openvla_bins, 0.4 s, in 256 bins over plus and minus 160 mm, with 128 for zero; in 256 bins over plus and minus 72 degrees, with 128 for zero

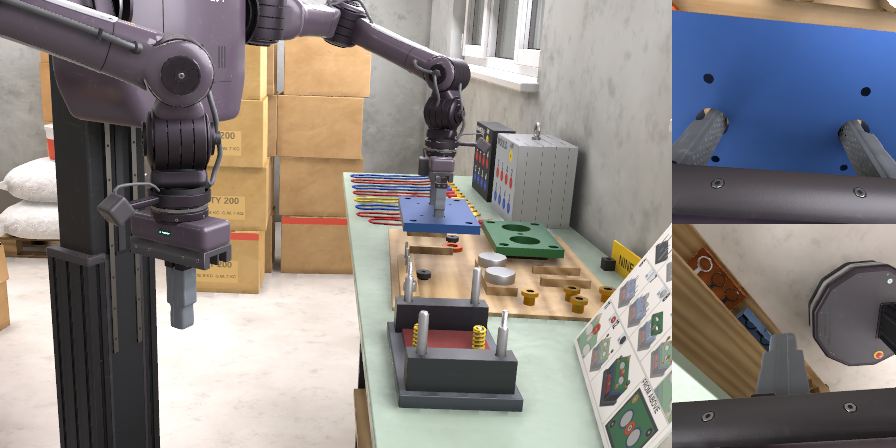R -179 108 836, -3 97 25, -86 -16 49, 0. L 213 -27 1520, -4 97 25, -4 25 -97, 94. Base. Camera 491, 3 -97 -26

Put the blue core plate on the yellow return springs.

128 128 128 128 128 128 1 122 137 51 128 127 128 196 128 128 128
